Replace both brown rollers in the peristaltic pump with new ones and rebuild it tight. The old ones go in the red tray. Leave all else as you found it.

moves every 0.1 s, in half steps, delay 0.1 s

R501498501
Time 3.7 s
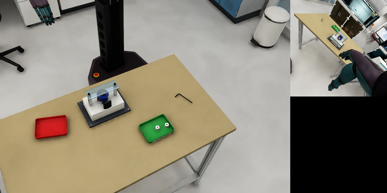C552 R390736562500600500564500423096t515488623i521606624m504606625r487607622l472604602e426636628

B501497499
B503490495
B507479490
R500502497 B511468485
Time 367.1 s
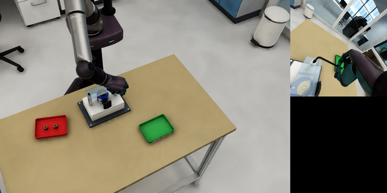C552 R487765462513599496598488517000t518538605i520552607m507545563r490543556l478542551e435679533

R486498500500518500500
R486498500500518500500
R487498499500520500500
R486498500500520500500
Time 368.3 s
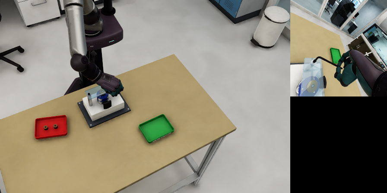C552 R481765460511599492598488485000t518538605i520552607m507545563r490543556l478542551e434674541

R487498504500520500500
R486498503500518500500
R484498501500518500500
R486500503500518500500
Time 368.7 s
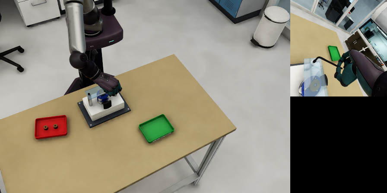C552 R479765461510599491596488476000t518538605i520552607m507545563r490543556l478542551e434672543

R487498504500520500500
R487498504499518501500
R486500503500518500500
R487498504500518500500
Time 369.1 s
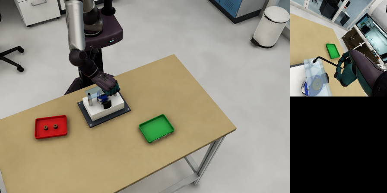C552 R477765461509599490593488465000t519538605i520552607m507545563r490543556l478542551e435670546

R487500507500520500500
R486498506499520501500
R486498506500518500500
R486498506500518500500
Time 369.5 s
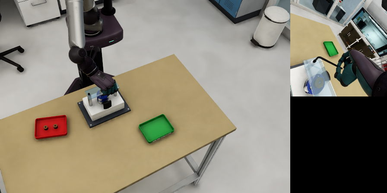C552 R475765461508599489589488456000t519538605i520552607m507545563r490543556l478542551e435669549

R487500507500518500500
R487500507500518500500
R487498504500518500500
R487498507500520500500
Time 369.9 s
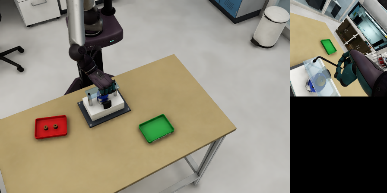C552 R473765462507599489584488447000t519538605i520552607m507545563r490543556l478542551e435668552

R489498509500520500500
R489500511499518501500
R489500509499518501500
R489502506500514500500
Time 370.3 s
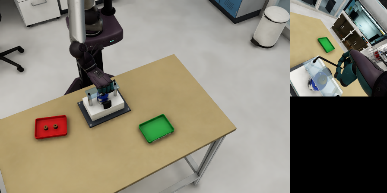C552 R471765463505599488578488439000t518538605i520552607m507545563r490543556l478542551e436666556

R493500504500510500500
R499500501500498500500
R506500497500488500500
R511500494500480500500
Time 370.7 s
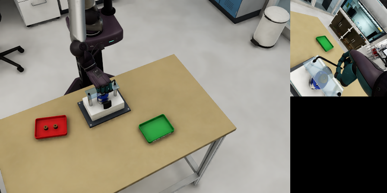C552 R470765463505599488577488438000t519538605i520552607m507545563r490543556l478542551e436666556

R511500494499478499500e501508476
Re503504486
R503498500499496499500
R494498506500510500500
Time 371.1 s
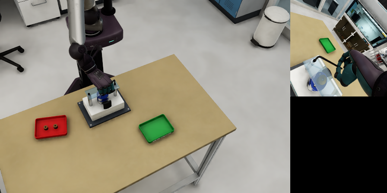C552 R472765462507599488583488445000t519538605i520552607m507545563r490543556l478542551e436667553

R487498510500522500500
R480498514500532500500
R475498517500542500500
R473498521500546500500
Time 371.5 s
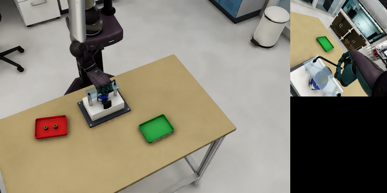C552 R469765464504599487571488431000t519538605i520552607m507545563r490543556l478542551e438666557

R473500524500550500500
R475500526500550500500
R476500527500550500500
R479498527499548501500
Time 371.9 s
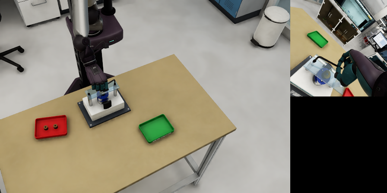C552 R465765467501599487552488415000t518538605i520552607m507545563r490543556l478542551e440663565

R480498528499544501500
R483498526499540501500
R487498521500534500500
R492498514500524500500
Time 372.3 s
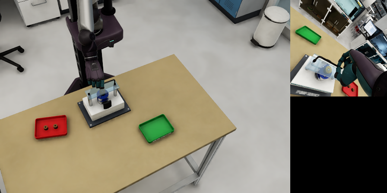C552 R462765471497599487531488406000t519538605i520552607m507545563r490543556l478542551e444662572

hold
hold
hold
hold
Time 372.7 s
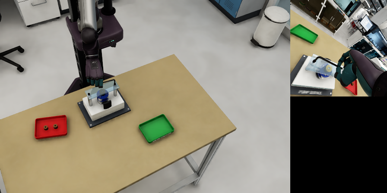C552 R462765472497599487526488404000t519538605i520552607m507545563r490543556l478542551e446662573

hold
R500502497500492500500
R503500492500484500500
R504500487500478500500
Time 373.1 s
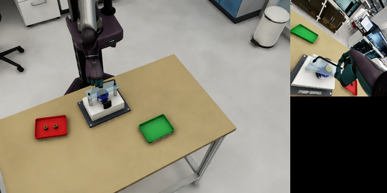C552 R462765472497599487529488405000t519538605i520552607m507545563r490543556l478542551e445662572

R507498487499478499500
R504496490499482499500
hold
R501498499
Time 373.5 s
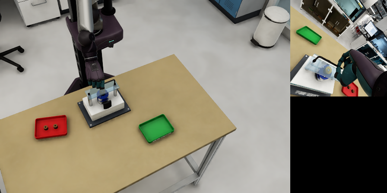C552 R463765470499599487539488409000t519538605i520552607m507545563r490543556l478542551e442662570

hold
hold
R499498501
R497498503501502499500
R497500503503504494500
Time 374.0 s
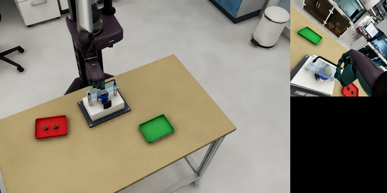C552 R463765470499599486539488409000t519538605i520552607m507545563r490543556l478542551e441662569

R499500501506502491500
R501500499508494486500
R503500494510488484500
R504498490510484482500
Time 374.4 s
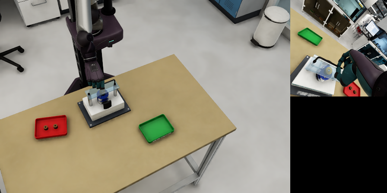C552 R464765470505599491540489409000t519538605i520552607m507545563r490543556l478542551e440663568

R504498490510482484500
R506498491508484486500
R503498497508490486500
R497498503507502487500
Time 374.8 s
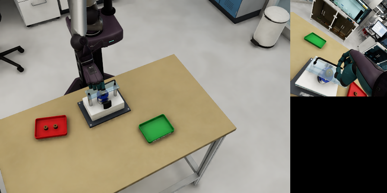C552 R465765468513599496546490412000t519538605i520552607m507545563r490543556l478542551e438664563

R494496506507508487500
R494496509507510490500
R496496507504508493500
hold
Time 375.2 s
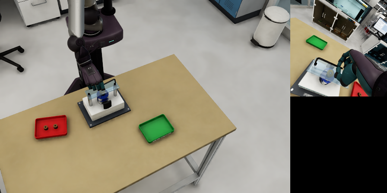C552 R465765469519598500543491410000t519538605i520552607m507545563r490543556l478542551e438664563

R497498503501502499500
R499498501
R499498501
hold
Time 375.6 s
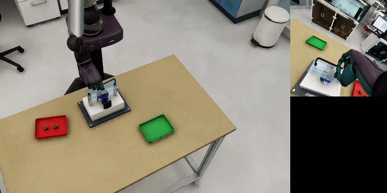C552 R465765469520598500542492409000t519538605i520552607m507545563r490543556l478542551e438664563

hold
R499496501
R499492501
R499490501
R500490503
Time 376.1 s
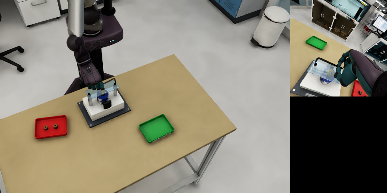C552 R465764469520598500542492409000t519538605i520552607m507545563r490543556l478542551e438664563

R500492503
hold
hold
hold
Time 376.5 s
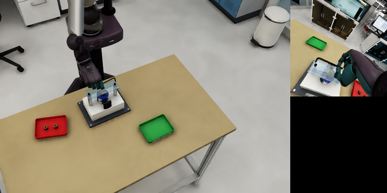C552 R465763469520598500542492409000t519538605i520552607m507545563r490543556l478542551e438664564

R499492501
R499484501
R499470501
R499460501
R499454501
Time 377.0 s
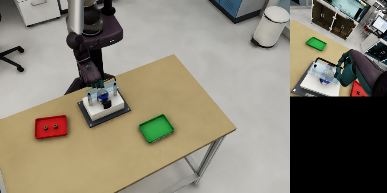C552 R465759469520598500542492410000t519538605i520552607m507545563r490543556l478542551e439663566

R499456501
R499468501
hold
hold
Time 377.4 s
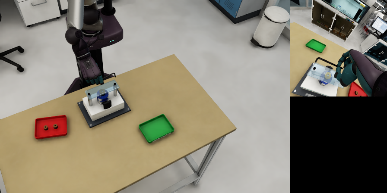C552 R465754469520598500542492409000t519538605i520552607m507545563r490543556l478542551e440662569

hold
hold
R514496497500490500500
R530494490499476501500
R551494483497450503500
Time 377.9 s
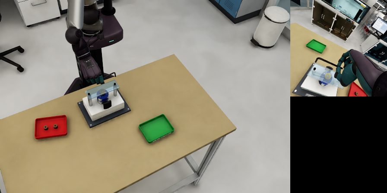C552 R467753469520598501546492411000t519538605i520552607m507545563r490543556l478542551e439663568

R565496477496426504500
R569498476496408504500
R569498476494398503500
R565498477493396501500
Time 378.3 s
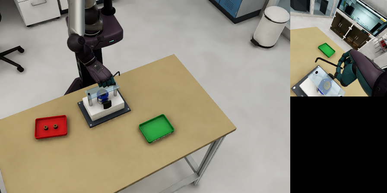C552 R477753465515599507580492441000t519538605i520552607m507545563r490543556l478542551e438667554

R564500479494396500500
R564500479493396499500
R562504480493398499500
R551516483493410499500
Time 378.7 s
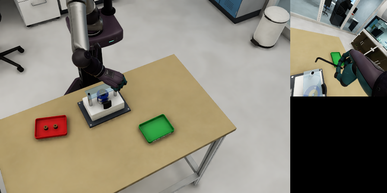C552 R488753461510599510599491496000t519538605i520552607m507545563r490543556l478542551e438677535

R535532490496424499500
R518542496497444497500
R507546499499462499500
R501534501499478499500
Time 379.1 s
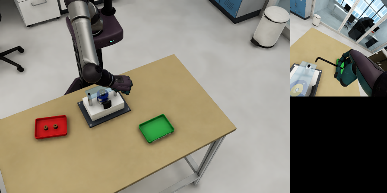C552 R492759460507599511594490532000t519538605i520552607m507545563r490543556l478542551e440687523

hold
hold
hold
hold
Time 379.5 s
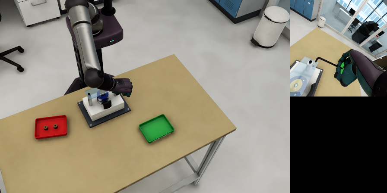C552 R492762460506599511593490536000t519538605i520552607m507545563r490543556l478542551e441688522

R494502509
R487504516499500501500
R485508521
R487510521
R493512516
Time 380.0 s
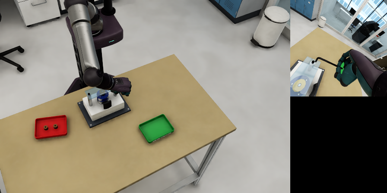C552 R490763462506599511593491536000t519538605i520552607m507545563r490543556l478542551e440686523

R499512510497500500500
R500508506492500497500
R500504506486500494500
R499500504482500490500
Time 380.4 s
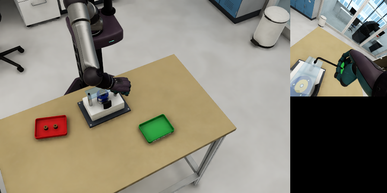C552 R490765463507600507593491536000t519538605i520552607m507545563r490543556l478542551e439685525

R499498504480500489500
R499498501483500492500
hold
hold
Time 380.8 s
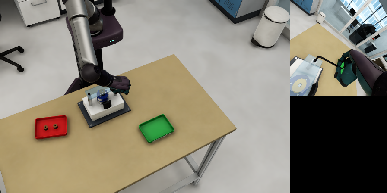C552 R491765463512599498592490537000t519538605i520552607m507545563r490543556l478542551e437682528

hold
hold
R496498501500506500500
R492498500500512500500
R487498499500516500500
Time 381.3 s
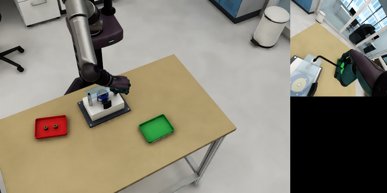C552 R490765463512599497593490536000t519538605i520552607m507545563r490543556l478542551e436682529

R486500500500518500500t502511493i502490494
R486500497500518500500
R487498496500520500500
R486498497500520500500
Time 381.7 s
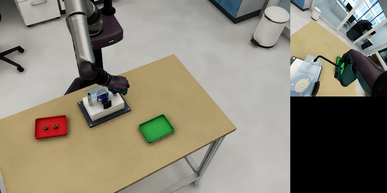C552 R488765462511599496596490527000t519538605i519552607m507545563r490543556l478542551e435680531

R486498500499518499500
R487498499499518499500
R489498497499518499500
R487500499500518500500
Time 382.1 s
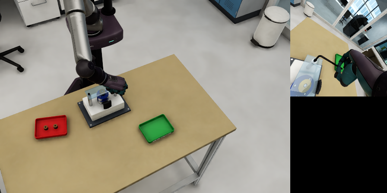C552 R486765461511599495598490516000t519538604i519552607m507545563r490543556l478542551e435678533

R486500500500520500500
R486498500500520500500t501510495
R486498497500520500500
R486498500500518500500
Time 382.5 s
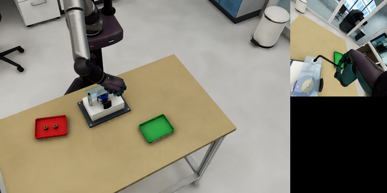C552 R484765461511599494599490506000t518538605i519552607m507545563r490543556l478542551e434676536

R486498503500518500500
R486498503500518500500
R486500500500518500500
R486500500500518500500
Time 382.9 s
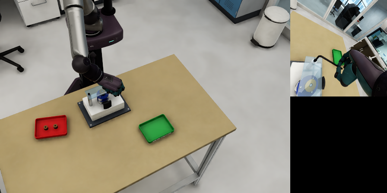C552 R482765461510599493599490496000t518538605i519552607m507545563r490543556l478542551e434675539

R486498503500518500500
R486498503499520501500
R487498501500518500500
R487498501499518499500
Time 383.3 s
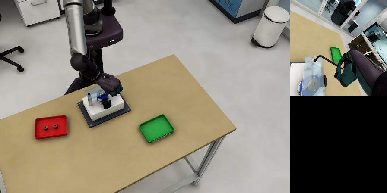C552 R480765461509599492598490485000t518538605i519552607m507545563r490543556l478542551e434673541

R487498504499518499500
R484500504500520500500
R486500503500520500500
R486498503500518500500
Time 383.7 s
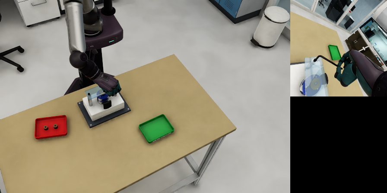C552 R478765461508599491596490475000t518538605i519552607m507545563r490543556l478542551e434671544

R486498506499518501500
R484498504499518501500
R486498503500518500500
R487498504500518500500
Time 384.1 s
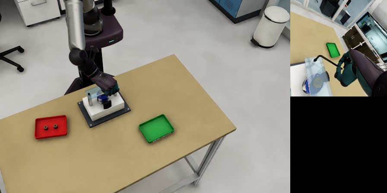C552 R476765461507599490593490465000t518538605i519552607m507545563r490543556l478542551e434670547

R487498507500518500500
R487498507500520500500
R486498506500520500500
R487500507500518500500
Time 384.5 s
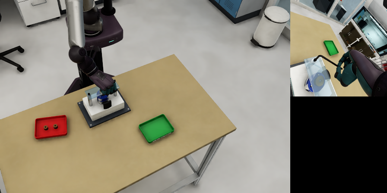C552 R474765462506599489589490455000t518538605i519552607m507545563r490543556l478542551e435668550

R489500509500518500500t502510496i503489493
R487498507500518500500
R486498506500518500500
R487498507500518500500
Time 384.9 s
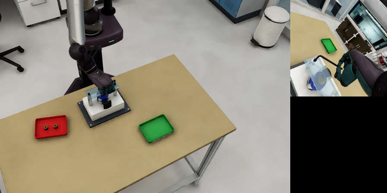C552 R472765462505599489584490447000t518538605i519552607m507545563r490543556l478542551e435667553

R489500509499518501500
R490500510500520500500
R487498507500520500500
R489498509500518500500
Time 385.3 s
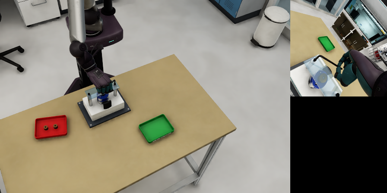C552 R470765463504599489578490438000t518538605i519552607m507545563r490543556l478542551e436666556

R489498511500518500500
R489500511500518500500
R489500511500518500500
R490500507499516501500
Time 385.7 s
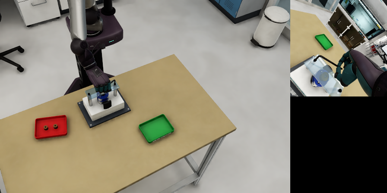C552 R468765465502599488571490430000t518538605i519552607m507545563r490543556l478542551e437665559

hold
R500500500500498500500
R504500496499488499500
R510500493499480499500
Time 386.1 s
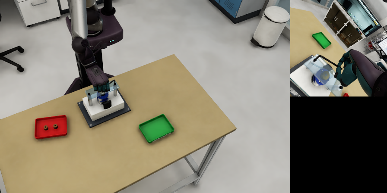C552 R468765465502599488568490428000t518538605i519552607m507545563r490543556l478542551e437665560

R510500493500478500500
hold
R500500500500496500500
R494498506500510500500
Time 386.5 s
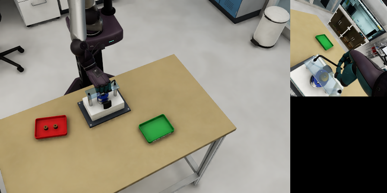C552 R469765464503599488575490435000t518538605i519552607m507545563r490543556l478542551e436666557

R489498511499520499500
R483498517499532499500
R477498523500542500500
R476498524500548500500
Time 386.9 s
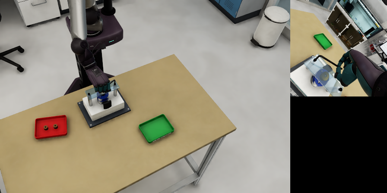C552 R467765465502599488567489426000t518538605i519552607m507545563r490543556l478542551e437664561

R476498527500548500500
R479500530500550500500
R480500531500548500500
R483500528500546500500
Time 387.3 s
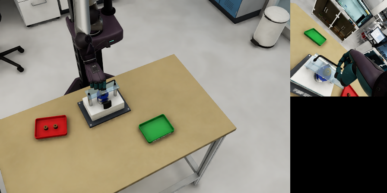C552 R463765470498599488541490409000t518538605i519552607m507545563r490543556l478542551e441662569

R486498528500542500500
R489498525500538500500
R492498523500534500500
R492498517500526500500
